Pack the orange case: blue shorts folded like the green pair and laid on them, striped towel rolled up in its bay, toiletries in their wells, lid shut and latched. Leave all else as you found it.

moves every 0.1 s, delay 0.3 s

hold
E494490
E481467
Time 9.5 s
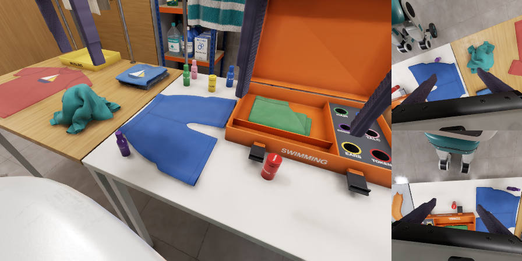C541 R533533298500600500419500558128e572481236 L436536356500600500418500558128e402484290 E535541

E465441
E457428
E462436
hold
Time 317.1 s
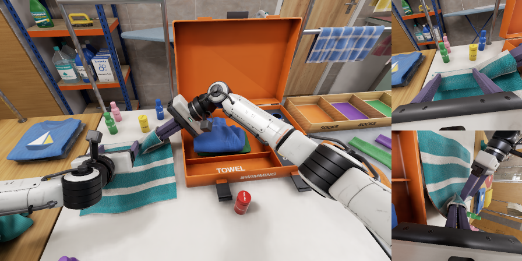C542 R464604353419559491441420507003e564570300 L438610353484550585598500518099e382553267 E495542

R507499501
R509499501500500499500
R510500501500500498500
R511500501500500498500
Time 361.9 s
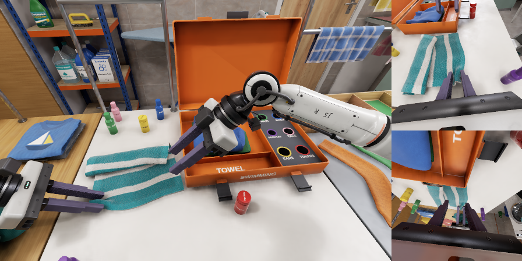C542 R487591322433574493512501401052e598556295 L439614306565573522532501405025e365547225 E495542

L499501503500500501495
L499500503
L499500502
L499501502
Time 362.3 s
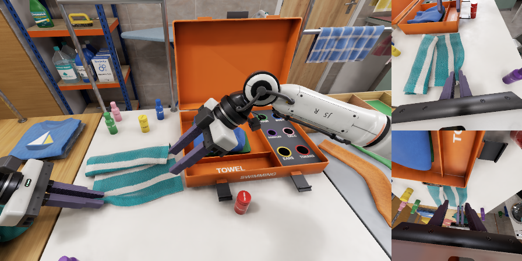C542 R487591322433574493512501401052e598556295 L439614307565573522532501405013e365547226 E495542

hold
hold
L500501500500499500497
hold
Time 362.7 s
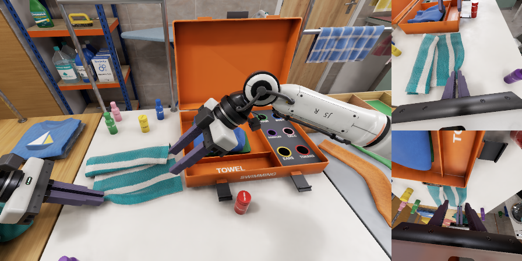C542 R487591322433574493512501401052e598556295 L438614308564573522531501405007e365548227 E495542

L500500501
L500500501500500500505
L500501500500500500508
hold
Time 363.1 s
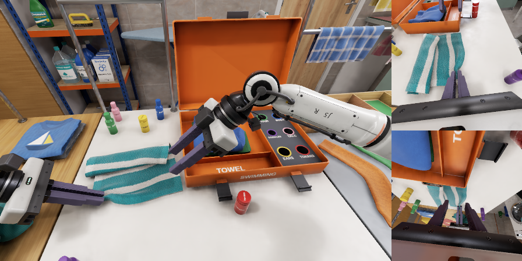C542 R487591322433574493512501401052e598556295 L438614309564573523532501405007e365548227 E495542

hold
hold
L500500500499500500490
hold
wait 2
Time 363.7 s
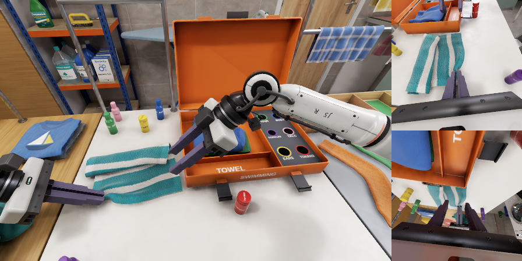C542 R487591322433574493512501401052e598556295 L438614309564573523532501405006e365548227 E495542

hold
hold
hold
hold
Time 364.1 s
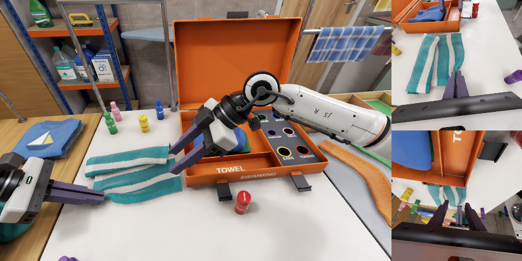C542 R487591322433574493512501401052e598556295 L438614309564573522532500405005e365548227 E495542

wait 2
R496504498 L497499500500501500500
R493507496500499500500 L494498500500502501500
R491508495 L492498500500502501500
R491508495500499500500 L492497500500502501500
R492508495 L493497500500502501500
R492509496500499500503 L493497500
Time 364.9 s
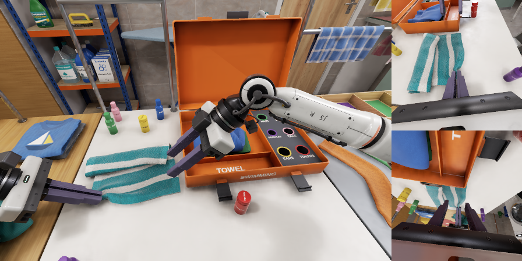C542 R485593321433574492513501401052e597557296 L436613309564574521530500405005e365548227 E495542

R492509496 L493497500500502501500
R492508496 L493498500499502501500
R492508496500499500500 L494498500499502501500
R492507496 L494497499500502501500
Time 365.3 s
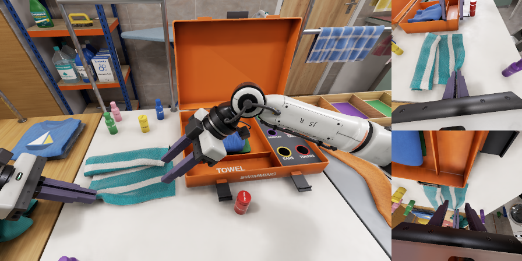C542 R481597319433574491514501401052e595559296 L433612309564574519528501404005e365547227 E495542

R495504497 L496498500
hold
hold
hold
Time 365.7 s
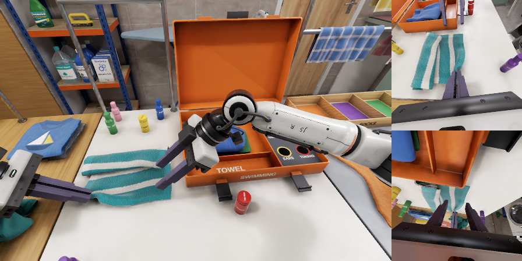C542 R478600317433574490515501401055e592561297 L431611308563575517526500403005e365547227 E495542

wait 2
R498509496
R496518492500501500500
R496520491500502500500
R497517493
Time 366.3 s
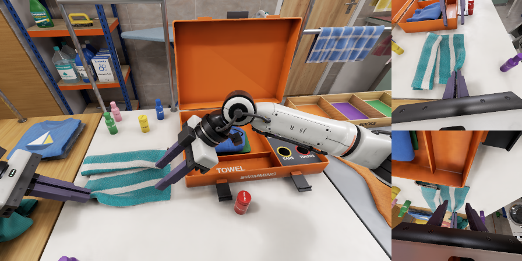C542 R477601317433574490515501401055e592561297 L430611309563575517526501403005e365547227 E495542

R498514495500501500500
R499512497500502500500
R499510499
R500508500
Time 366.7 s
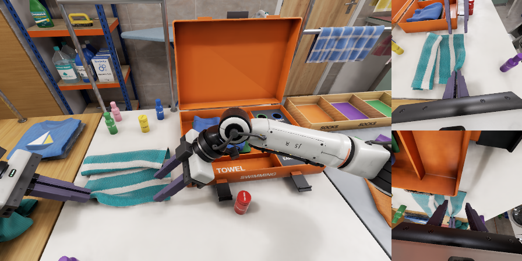C542 R475609313433574492513501401055e592565296 L430611309563575517526501403005e365547227 E495542

R500506500
R500504500
hold
hold
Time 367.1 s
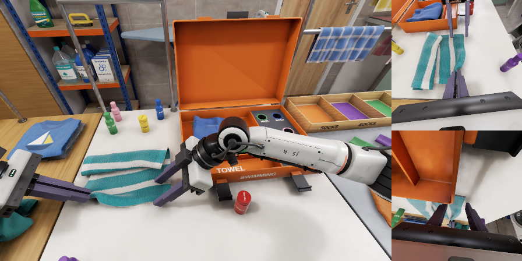C542 R475613313433574493512501401055e592567295 L430611309563575517526501403005e365547227 E495542

R500501501500500500494
R500501503500500500489
R500501503
R499501502499500499490
R499500503499500499490
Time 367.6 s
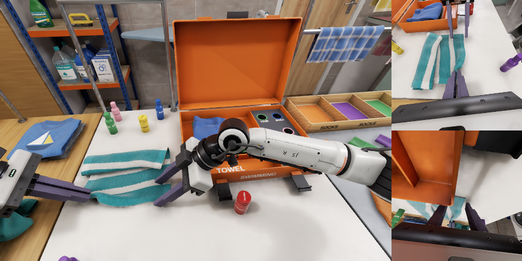C542 R475614313433574493511501401054e592568295 L430611309563575517526501403005e365547227 E495542

R500501503500500500495
R500501503
R500501503500500500494
R499501504
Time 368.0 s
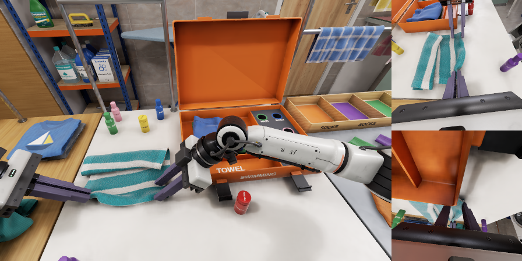C542 R475614314433574493511500401030e591567295 L430611309563575517526501403005e365547227 E495542

R499501503500500500494
R500501503
R500501503500500500494
R500501504
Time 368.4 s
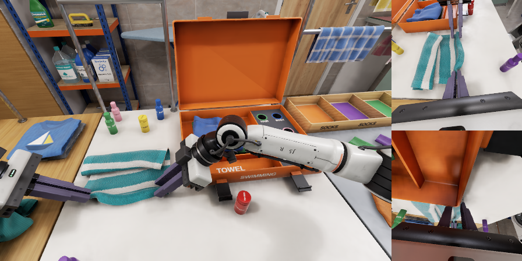C542 R475614316433574493511501401018e591568295 L430611309563575517526501403005e365547227 E495542

R500501503500500499495
R500501503
R500501503
hold
